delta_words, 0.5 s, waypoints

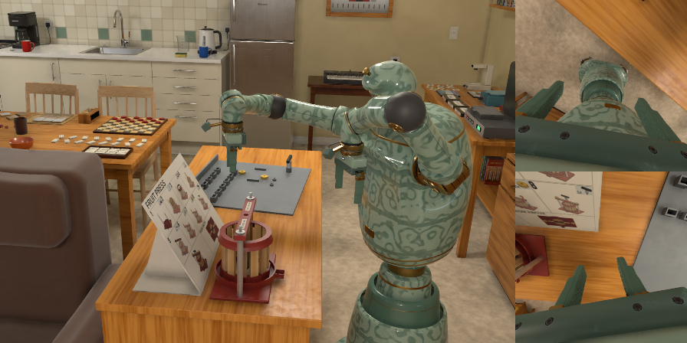R -77 609 1692, -2 100 -1, -21 1 98, 48. L 276 605 1474, 0 100 0, -31 0 95, 110. Base. Camera 832, 1 35 94, 100 -2 0

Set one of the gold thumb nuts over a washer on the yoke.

R right 50 down 51 away 182 ccw 2 L right 0 tipaway 0 B500500500
